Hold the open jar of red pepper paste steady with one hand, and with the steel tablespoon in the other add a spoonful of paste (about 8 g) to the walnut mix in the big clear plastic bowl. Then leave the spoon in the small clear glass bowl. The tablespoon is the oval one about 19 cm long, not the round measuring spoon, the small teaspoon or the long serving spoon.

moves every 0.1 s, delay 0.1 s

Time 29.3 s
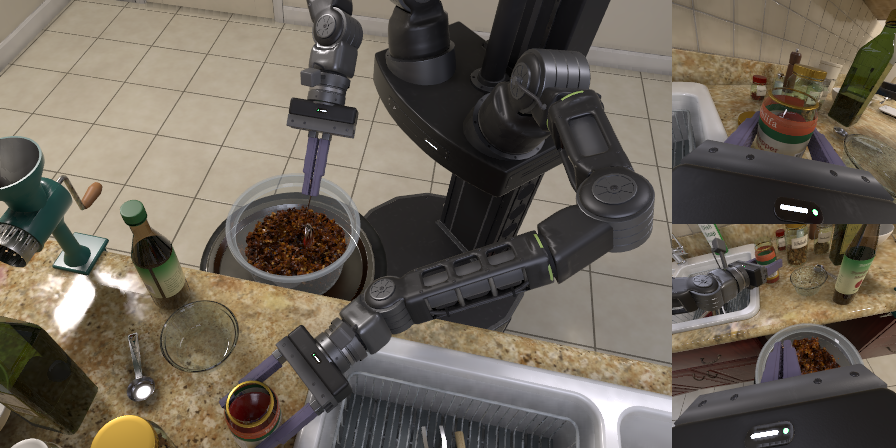C552 R493679397484568428402498520003e489597522 L471688304422521441439500579071e600644366

R493527491
R489522491
R485516492
R478509497
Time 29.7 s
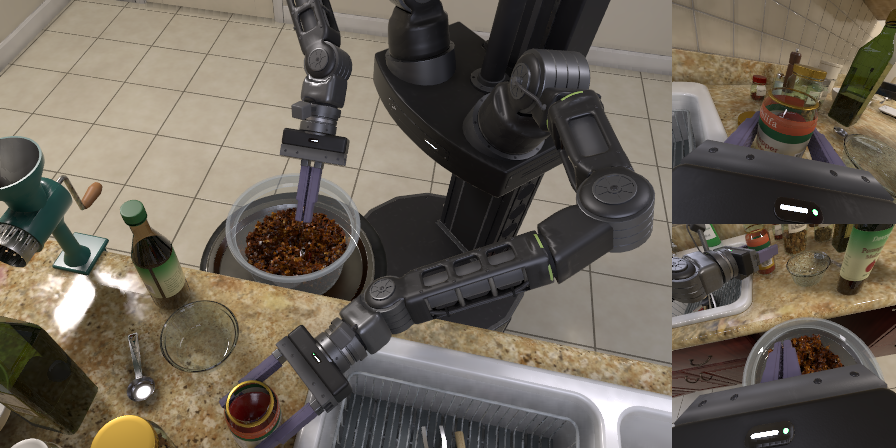C552 R489688393484568429402499520003e483604517 L471688304422521441439500579071e600644366

R472502504
R473499515
R480499524
R492499530
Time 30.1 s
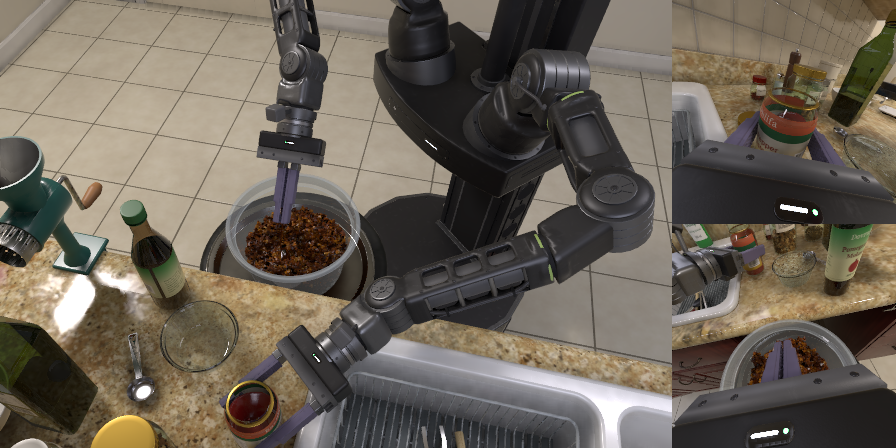C552 R478690398485567428402500520003e482605522 L471688304422521441439500579071e600644366

R505500531
R517501526 L501499501
R526501517
R531501503e499501495
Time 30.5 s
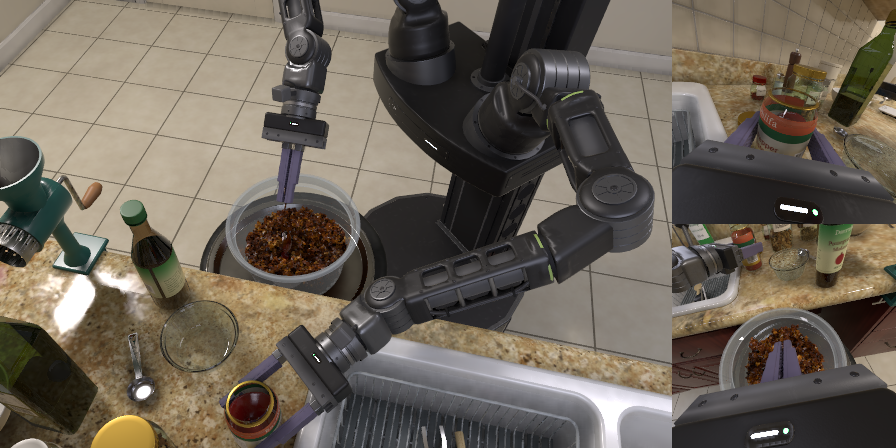C552 R483690408483567427402498521003e484603530 L471688304422520441439500580071e600644366

R531501491e496505484
R523500480e495507476
R513500473
R499500471 L500499501
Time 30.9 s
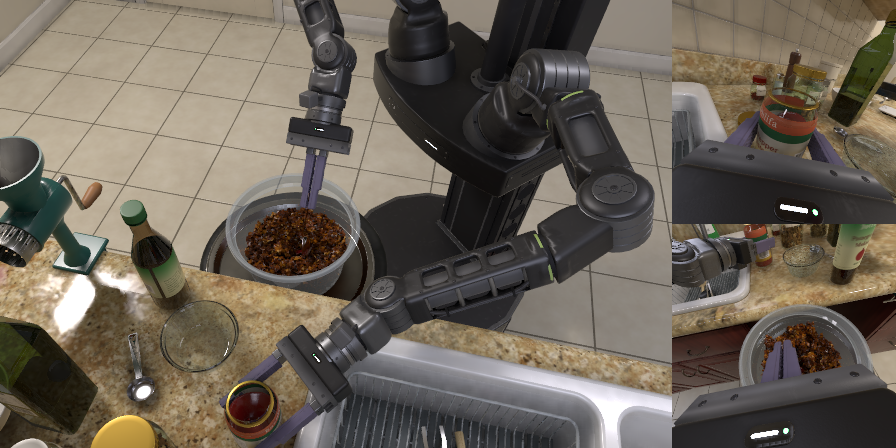C552 R492690402483568429402497521003e482605524 L471688304422521441439500579071e600644366

R487499474
R477498485
R471498496
R471498510
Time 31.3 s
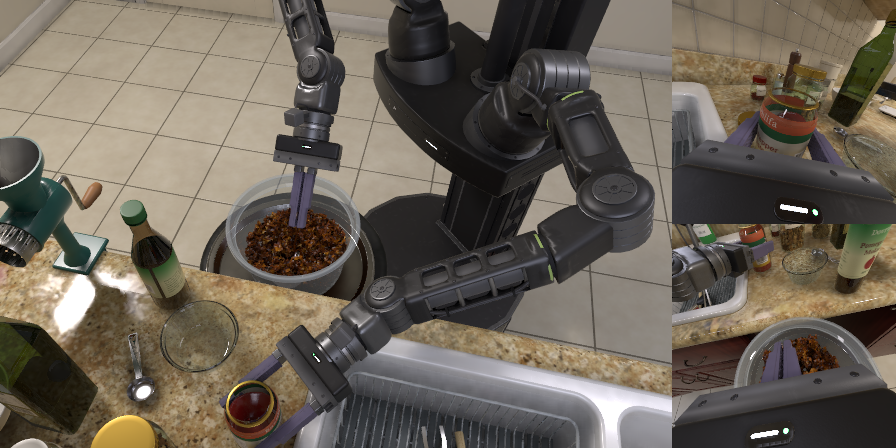C552 R483690393484568429402499520003e481607517 L471688304422521441439500579071e600644366

R478498521
R488499528
R500500531500500501500e504493524 L501499501
R513500528e505494520
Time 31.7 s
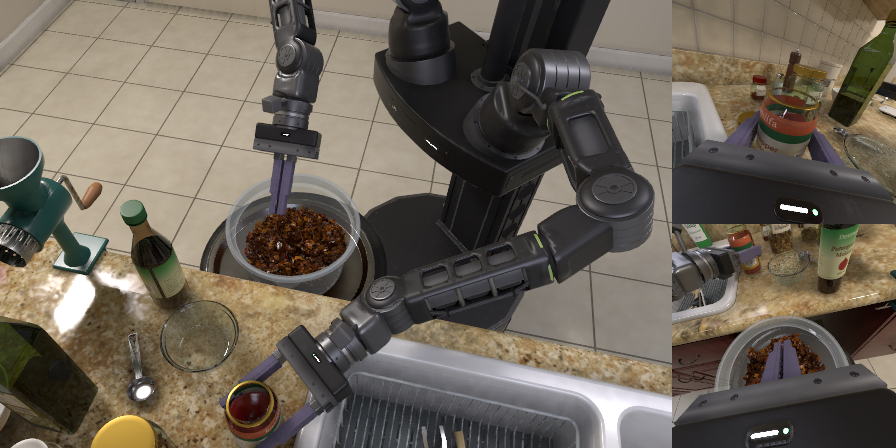C552 R478690401485567427402500520003e482605524 L471688304422521441439500579071e600644366

R523500520e504496512
R529501507e501499499
R531501496e498502487
R525501484e496505477
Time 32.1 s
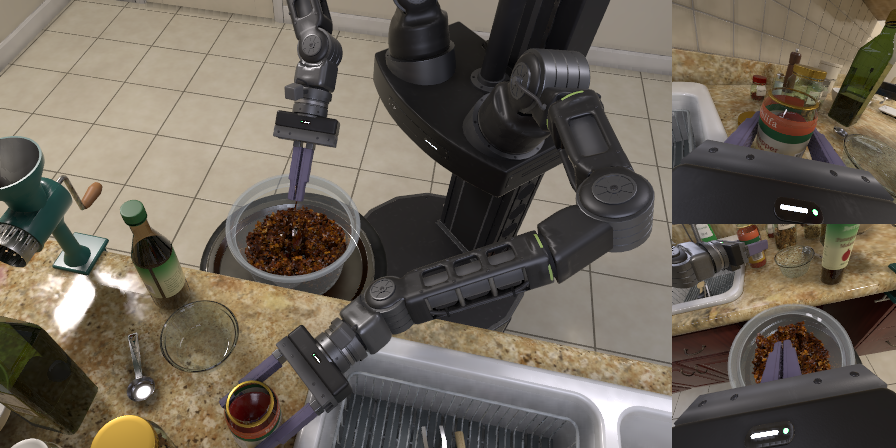C552 R487690407483567428402498521003e483604530 L471688304422521441439500579071e600644366

R517500475e495509472
R505500471e496510473 L500499501
R491499473e496509479
R480498481e497507489
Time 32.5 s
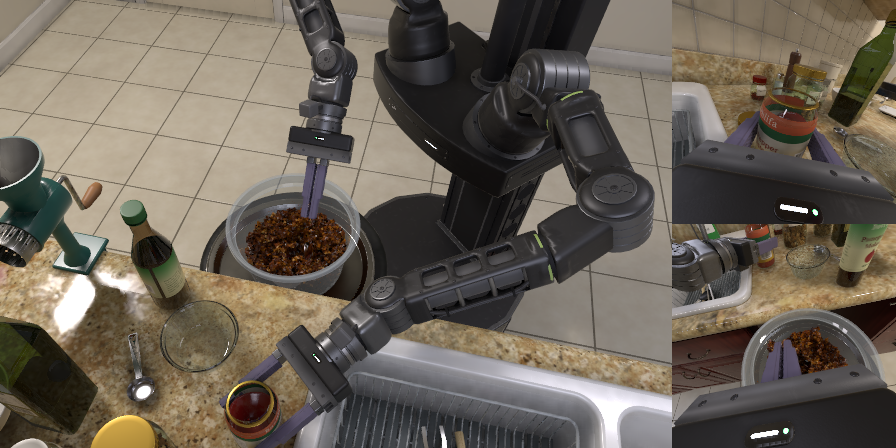C552 R490690395484568429402498520003e481607517 L471688304422521440439500579071e600644366

R472498491e497505499
R471498505e498502509
R475498517e500497517
R484499526e503493522
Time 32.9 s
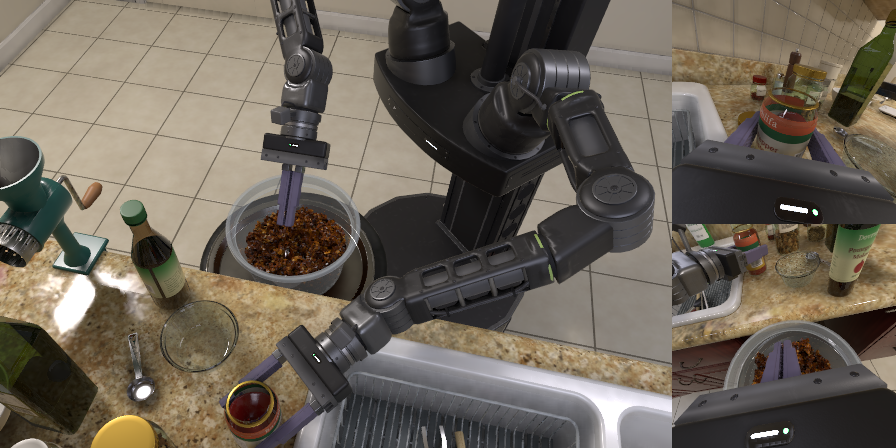C552 R479690396485567428402500520003e481607521 L471688304422521441439500579071e600644366

R495500531e506490524
R507500530e506491521 L501499501
R519500524e506493514
R527501512e503497503
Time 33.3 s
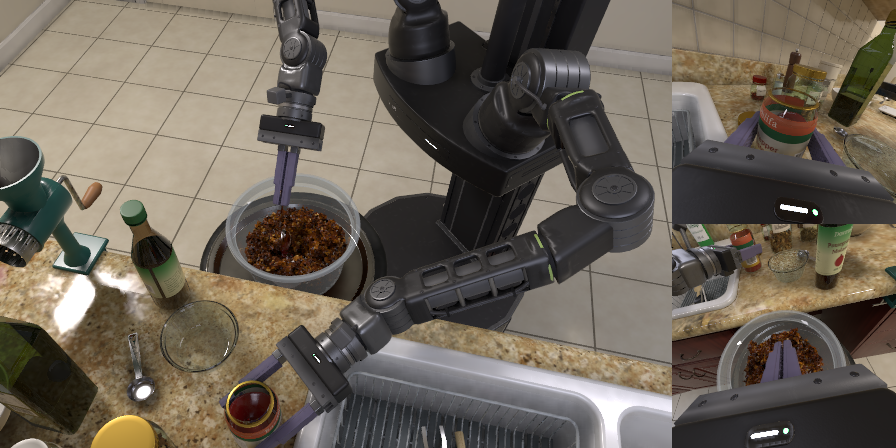C552 R480690406484566427402499520003e482605529 L471687304422520441439500580071e600644366

R531500502e501499493
R528493493e503495487
R520485488e506491486
R511478488e511486490 L500499501
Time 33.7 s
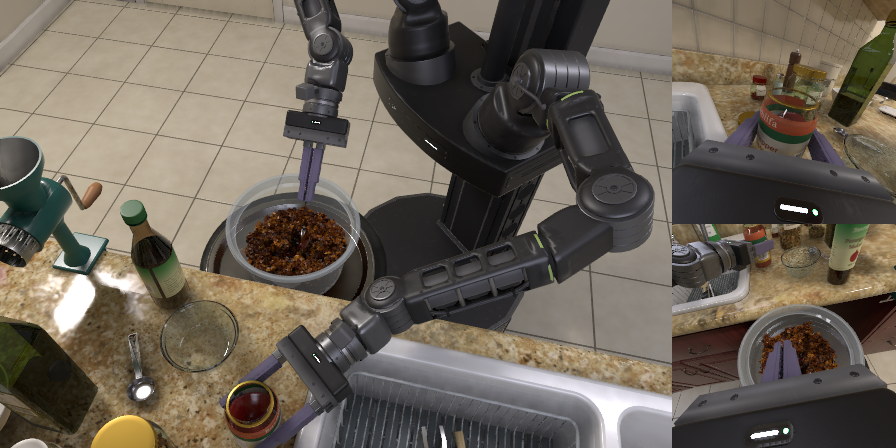C552 R491688406483567428402498520003e483604529 L471688304422520441439500579071e600644366

R504472490e514483496
R496466493e515483503
R490462496e515484508
R485460498e511489510
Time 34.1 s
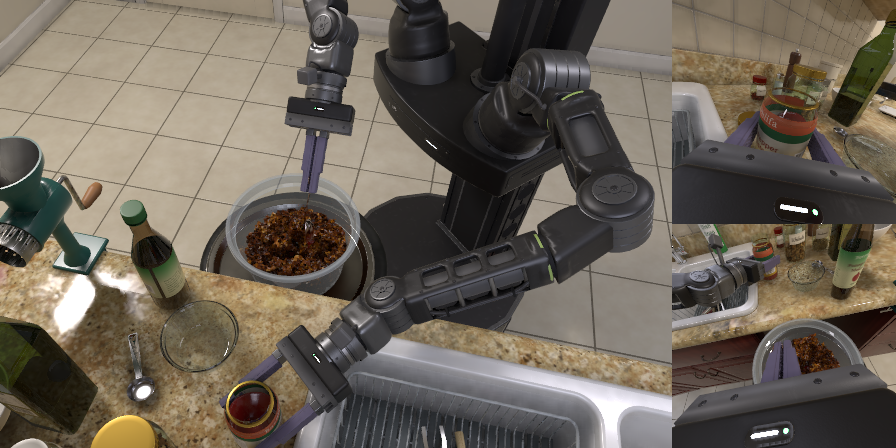C552 R491673401484568428402499520003e490595528 L471688304422521441439500579071e600644366

R485462499e505496510
R488470500e501500507
R492480501
R496490501
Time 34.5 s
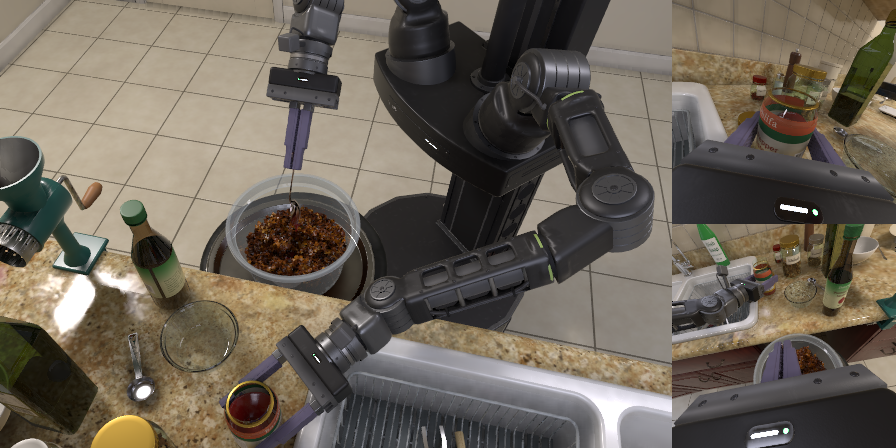C552 R485660400484568428402499520003e492594532 L471688304422521441439500579071e600644366

R499496501
hold
hold
hold
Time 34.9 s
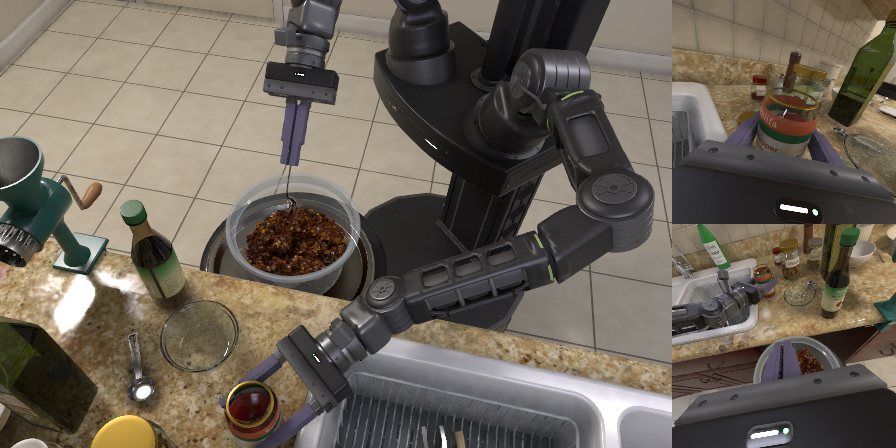C552 R485659400484568428402499520003e492594532 L471688304422521441439500579071e600644366

hold
hold
R500500500
hold
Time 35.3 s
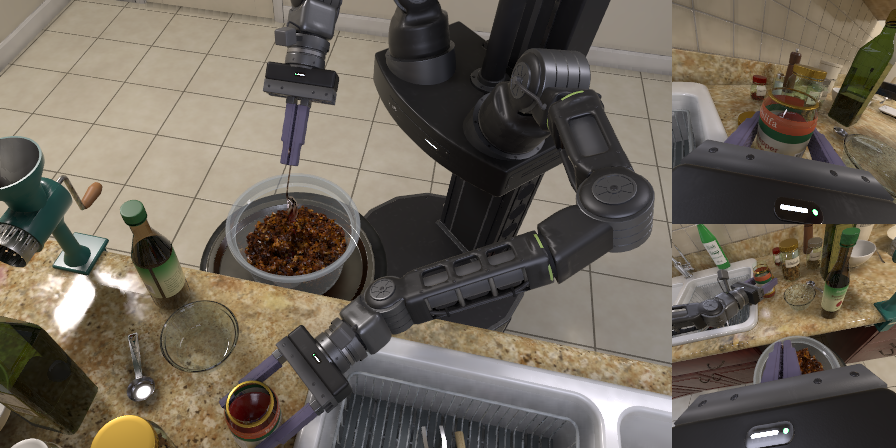C552 R485659400484568428402499520003e492594532 L471688304422521441439500579071e600644366

R501499501
hold
hold
hold
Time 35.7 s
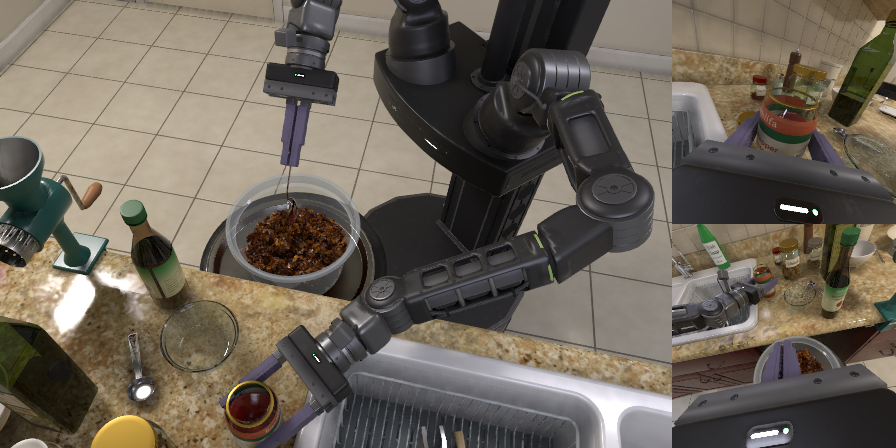C552 R485659400484568428402499520003e492594532 L471688304422521441439500579071e600644366

hold
hold
hold
hold
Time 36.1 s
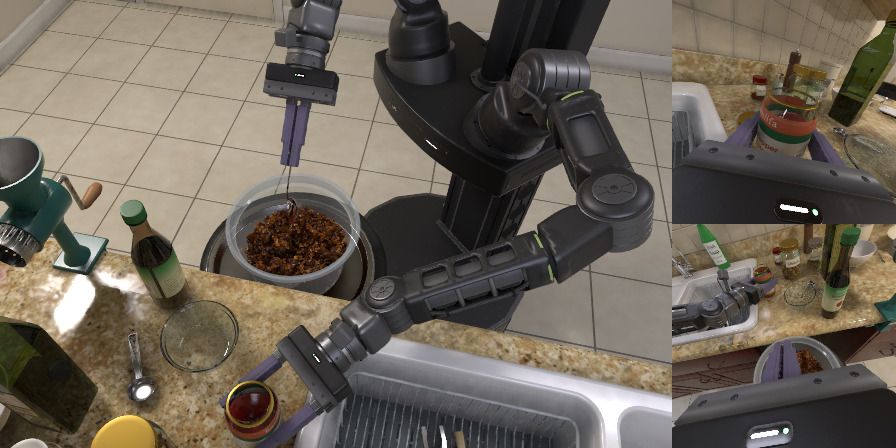C552 R485659400484568428402499520003e492594532 L471688304422521441439500579071e600644366

hold
hold
hold
hold
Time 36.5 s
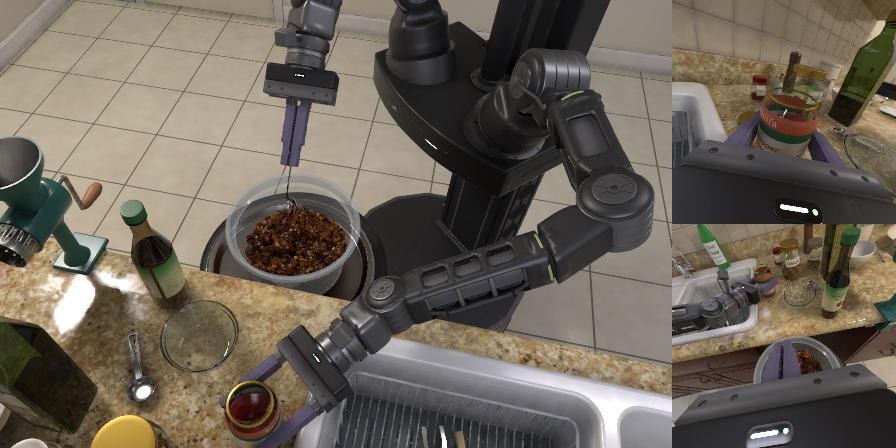C552 R485659400484568428402499520003e492594532 L471688304422521441439500579071e600644366

hold
hold
hold
hold
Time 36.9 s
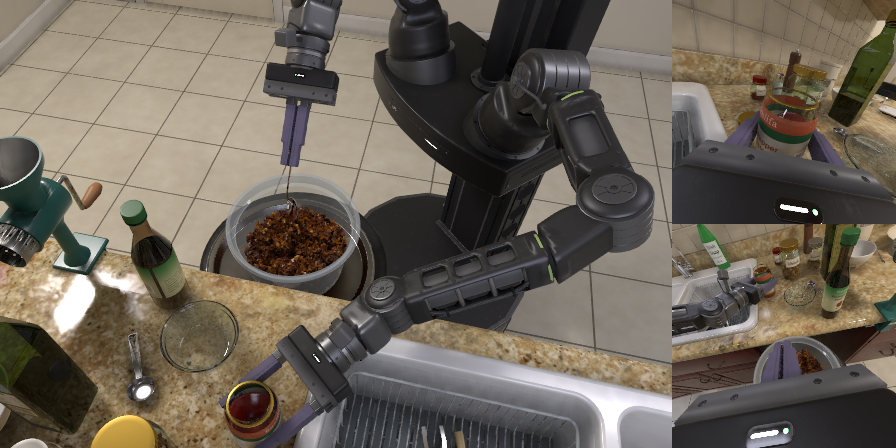C552 R485659400484568428402499520003e492594532 L471688304422521441439500579071e600644366

hold
hold
hold
hold
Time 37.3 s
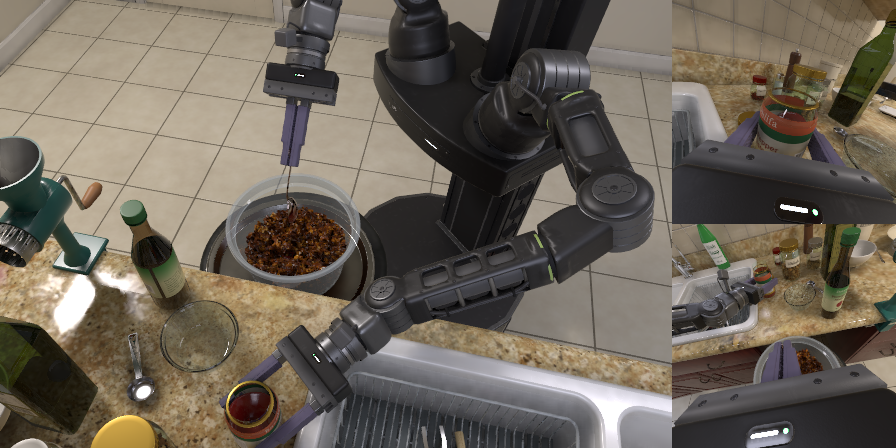C552 R485659400484568428402499520003e492594532 L471688304422521441439500579071e600644366

hold
hold
hold
hold
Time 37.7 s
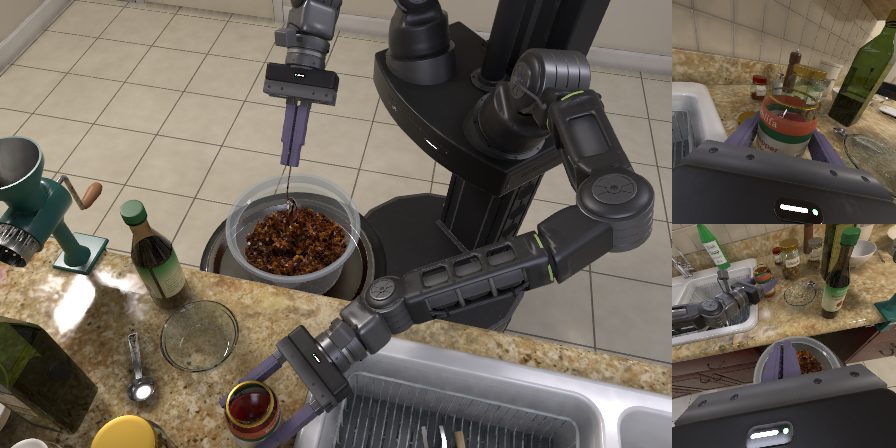C552 R485659400484568428402499520003e492594532 L471688304422521441439500579071e600644366

hold
hold
hold
hold
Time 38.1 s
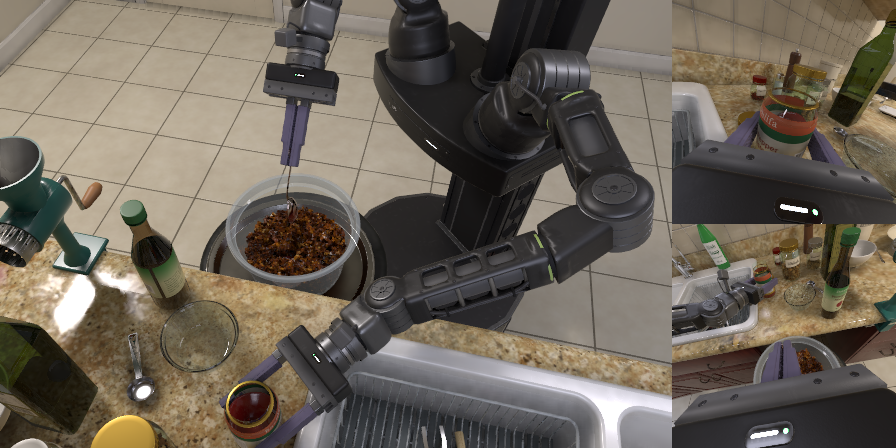C552 R485659400484568428402499520003e492594532 L471688304422521441439500579071e600644366

hold
hold
hold
hold
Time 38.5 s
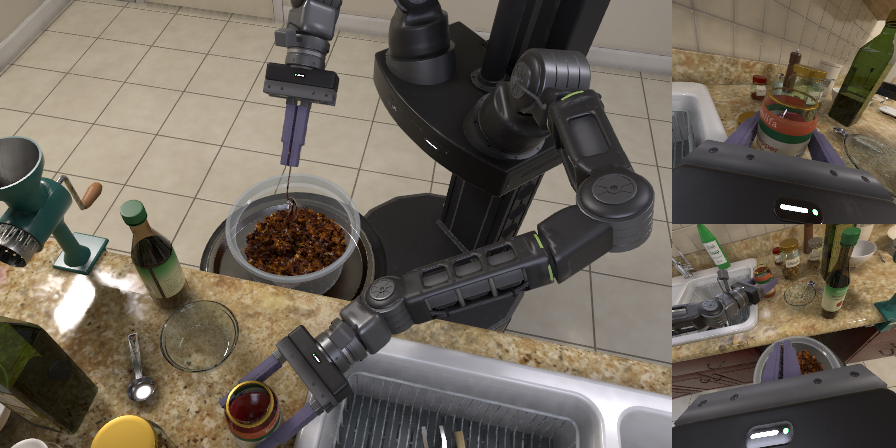C552 R485659400484568428402499520003e492594532 L471688304422521441439500579071e600644366

hold
hold
hold
hold
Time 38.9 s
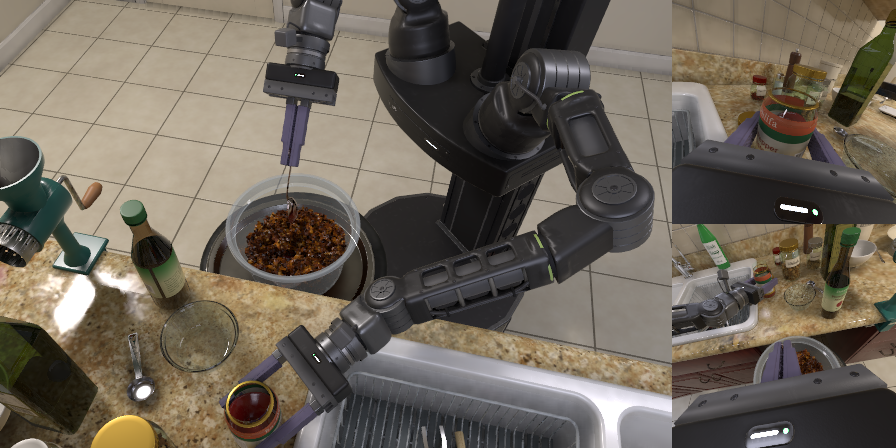C552 R485659400484568428402499520003e492594532 L471688304422521441439500579071e600644366

hold
hold
hold
hold
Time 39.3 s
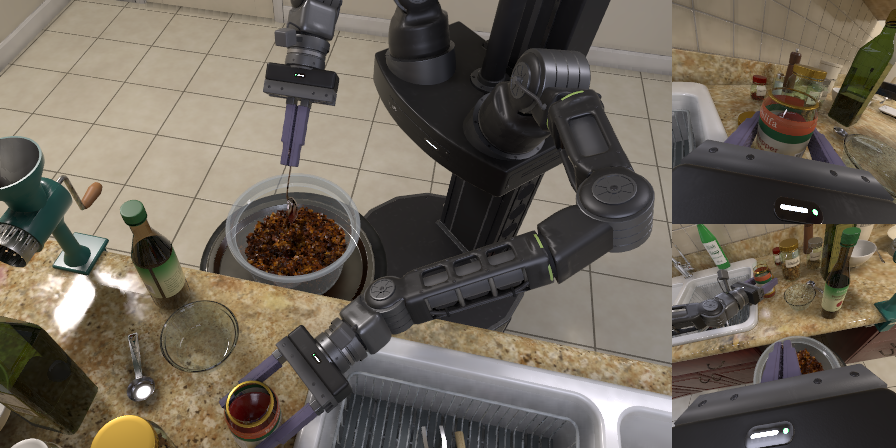C552 R485659400484568428402499520003e492594532 L471688304422521441439500579071e600644366

hold
L500498501
hold
hold
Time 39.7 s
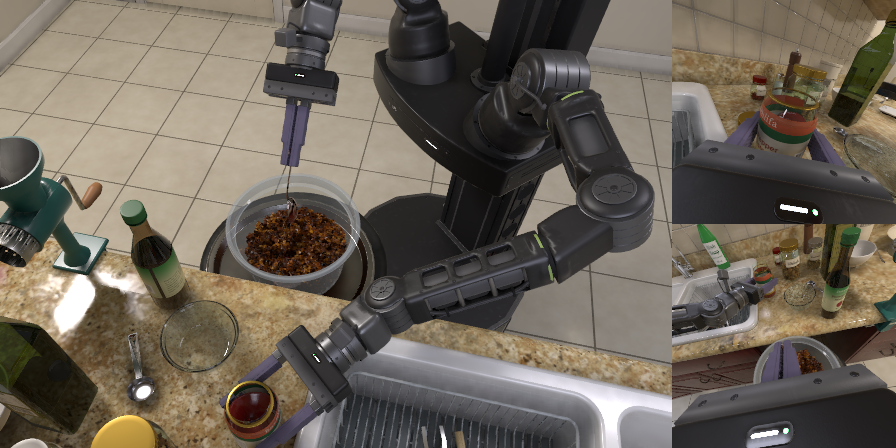C552 R485659400484568428402499520003e492594532 L471688304422521441439500579071e600644366

hold
hold
hold
hold
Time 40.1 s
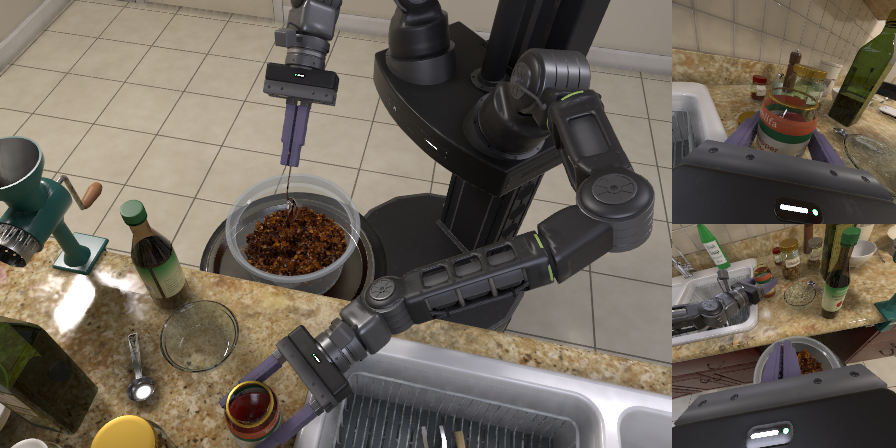C552 R485659400484568428402499520003e492594532 L471688304422521441439500579071e600644366

hold
hold
L500499501500500500534
hold
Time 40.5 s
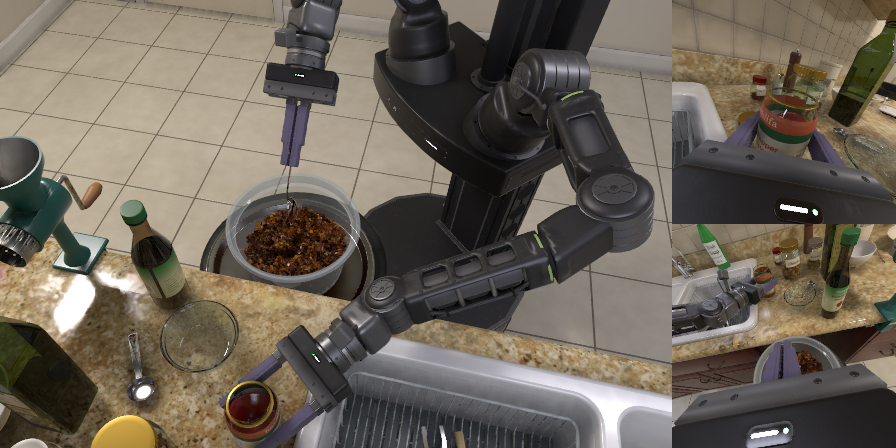C552 R485659400484568428402499520003e492594532 L471688304422521441439500579071e600644366

hold
hold
L501499502
hold
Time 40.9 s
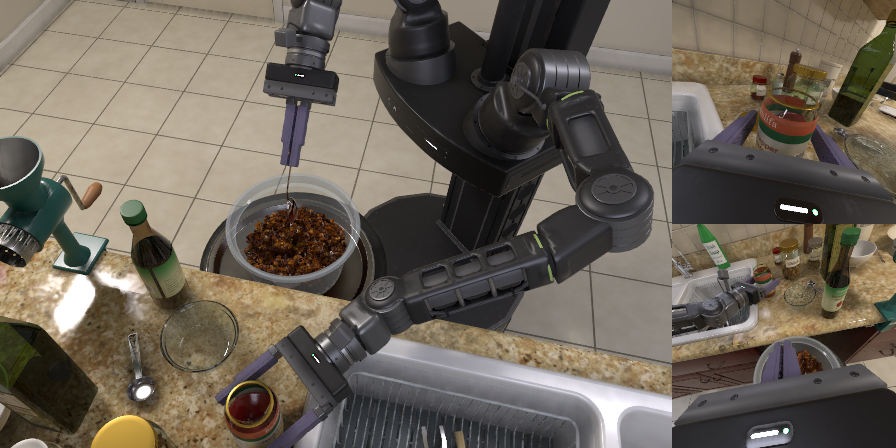C552 R485659400484568428402499520003e492594532 L471688304422521441439500579099e600644366

hold
hold
R501498501 L502498502
R503495499501500503500 L506497505
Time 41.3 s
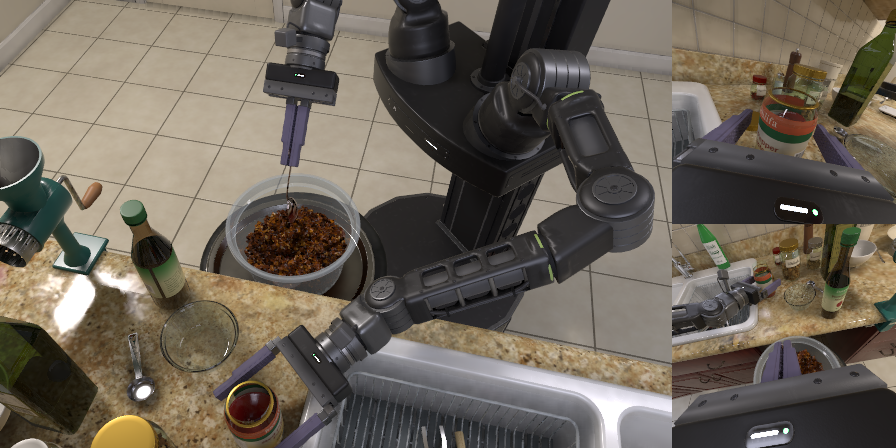C552 R485659400484568428402499520003e492594532 L471688304422521441439500579105e600644366

R506491495501499506500 L512496510
R510486491501498510500 L521494516
R512482487501497513500 L528491520500501499500e527483505
R514480484501497516500 L531486517501502497500e527472508
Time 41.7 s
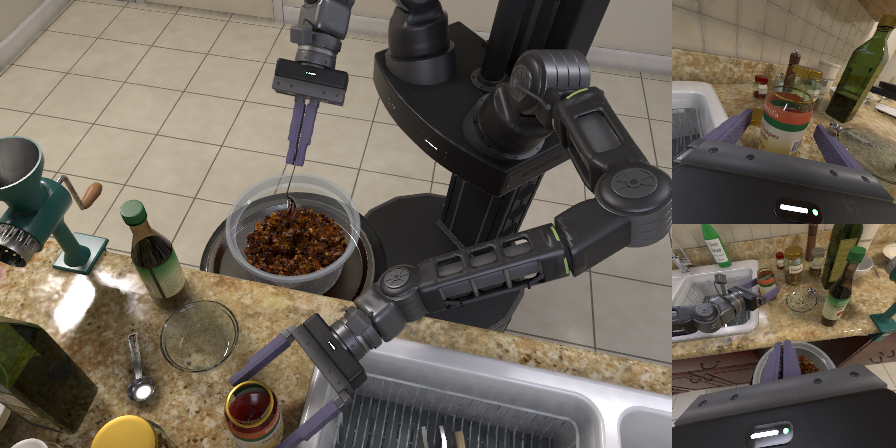C552 R488655396478567429402487518003e494592529 L478686309422521441439500580105e606642366

R513482481501496517500 L530483511503504495500e524463512
R511489476501496517500 L527481503505507492500e518452517
R508498471501496518500 L524479495506509489500
R504505466500497518500 L523477491507510487500
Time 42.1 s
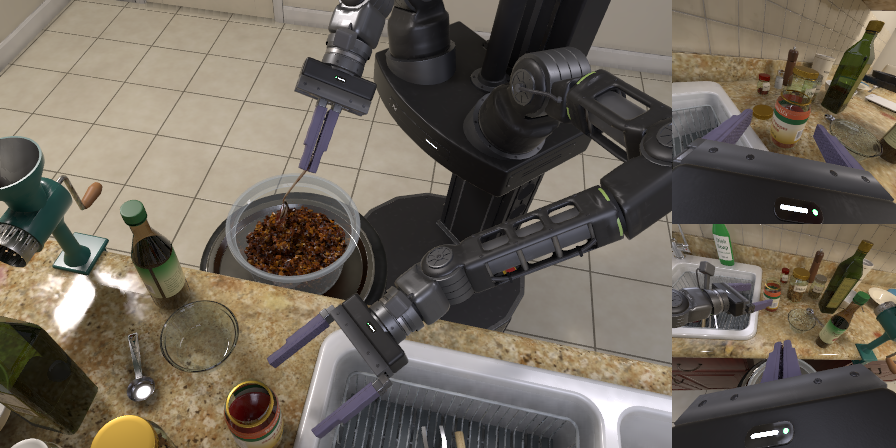C552 R494649384464560428410459511003e497591513 L492678311420534450447502585105e618620374

R502510462500497517500 L523476490507510487500
R500513461501496518500 L523474489507510487500
R499515462501496518500 L523474490507510487500
R498517463501496517500 L521475491506510488500e488486509
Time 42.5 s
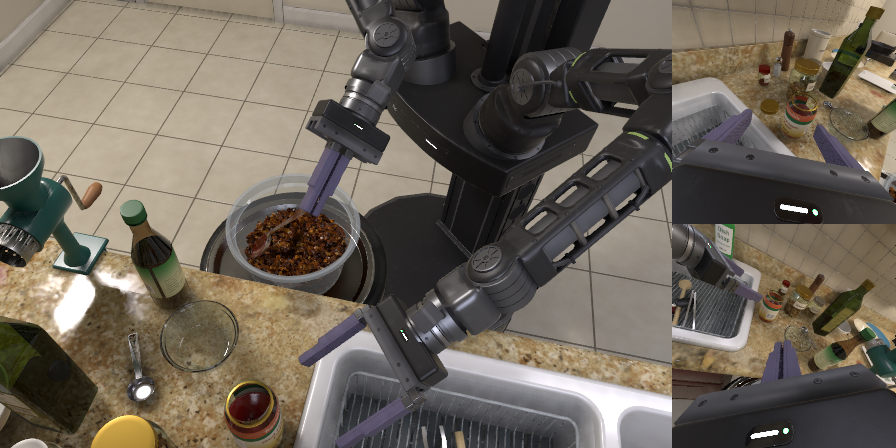C552 R494655367453550427423436505003e498598493 L502667306422554467461501592105e613602384

R497519462501496518500 L519480493505508490500e494499500
R496520462501496518500 L515488495503505493500e497503497
R495520464501496517500 L508492497502503495500e497503496
R493519468500496516500
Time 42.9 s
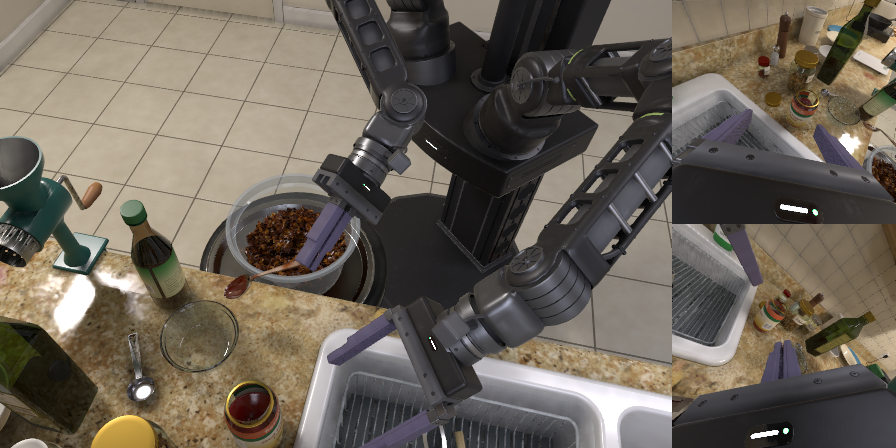C552 R492662351446540425440420500003e502606480 L508662303426563476469500595105e612601384

R493517473500496514500 L501498501
R495512482501497510500
R497507490500499506500
hold
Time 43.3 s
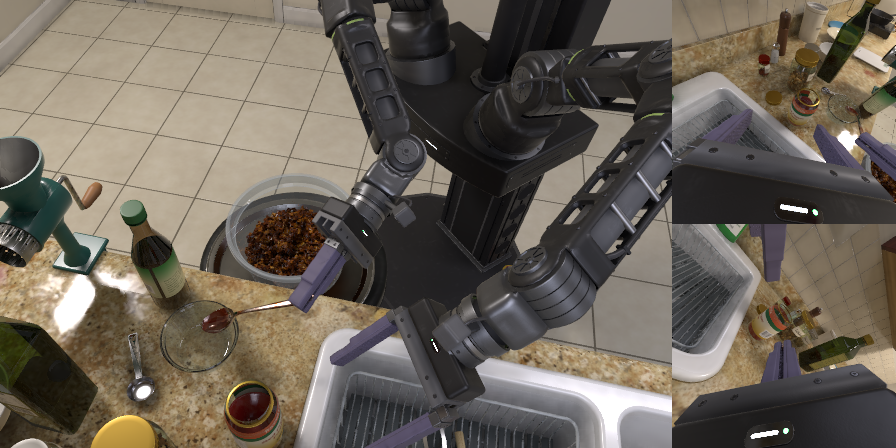C552 R490669339443530423457410497003e507617468 L508661303427565477470500595105e611601383

L500499502
hold
hold
hold
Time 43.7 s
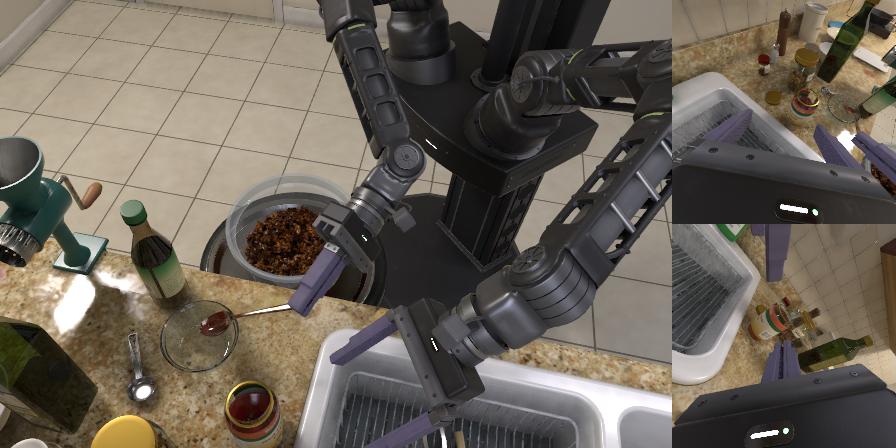C552 R490669339443529423457410497003e507617468 L508661303427565477470500595105e611601383

hold
hold
hold
hold
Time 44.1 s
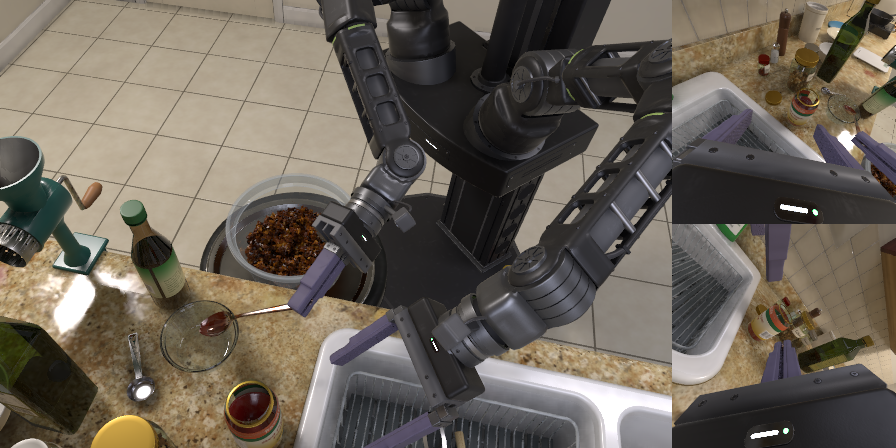C552 R490669339443529423457410497003e507617468 L508661303427565477470500595105e611601383

hold
hold
hold
hold
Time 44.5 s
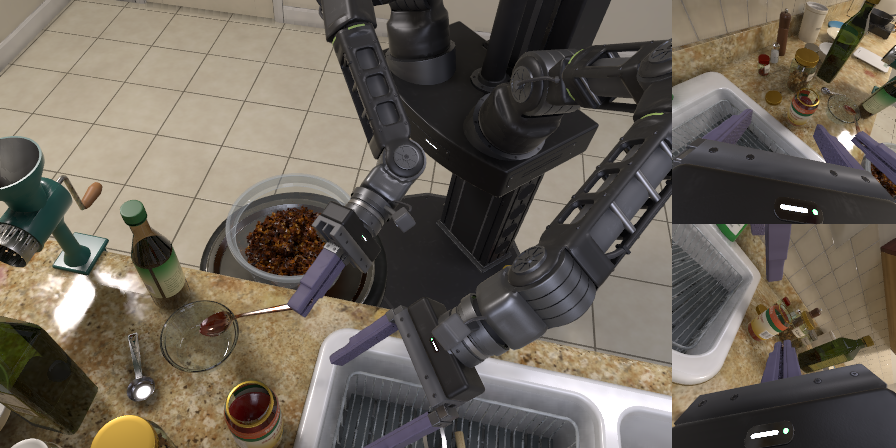C552 R490669339443529423457410497003e507617468 L508661303427565477470500595105e611601383

hold
hold
hold
hold
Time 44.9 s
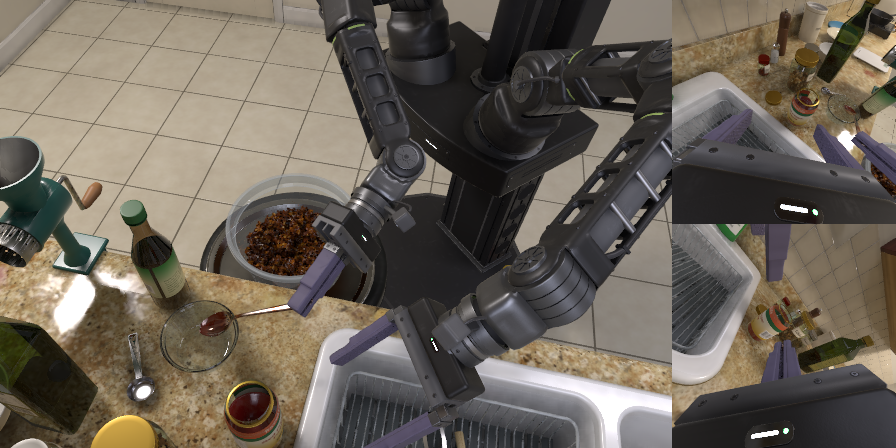C552 R490669339443529423457410497003e507617468 L508661303427565477470500595105e611601383

R500499501
R498502501
R496506501
R491511501500499500500
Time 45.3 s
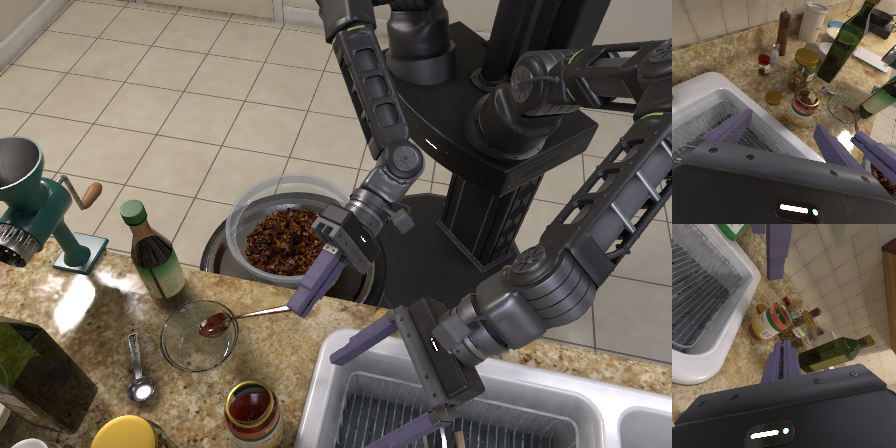C552 R489671339443529423457410497003e507618467 L508661303427565477470500595105e611601383

R488516501
R488518501
R490518501
R492515501
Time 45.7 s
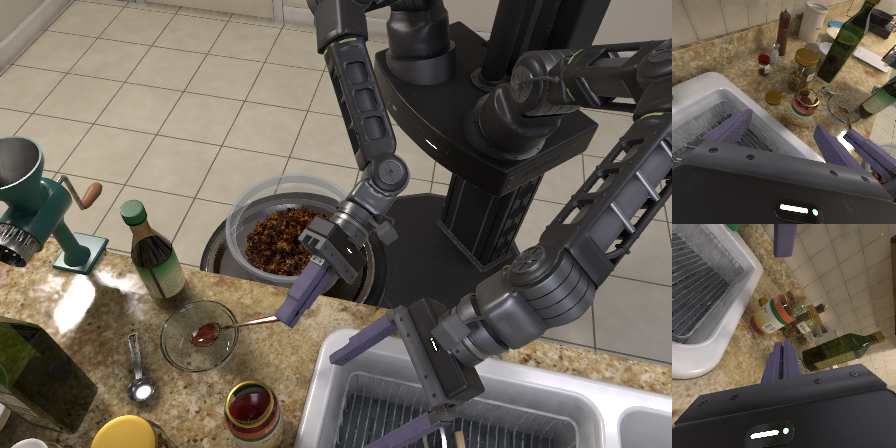C552 R484679339444530423457410497003e505623467 L508661303427565477470500595105e611601383

R495511501
R498506501
R500503502
hold
